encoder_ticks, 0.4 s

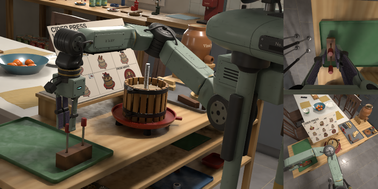R joints 6 112 -82 103 -67 92 -4, 542 358 145, 0 0 -100, 98 22 0, 26. Torso joints 586. Base. Camera -509 1033 657, 70 -64 -31, -65 -75 8
2120,3320,1112,3216,1283,3099,2001,26,586,0,0,2048

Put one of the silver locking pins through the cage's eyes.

2121,3321,1115,3215,1284,3100,2000,0,587,0,0,2048
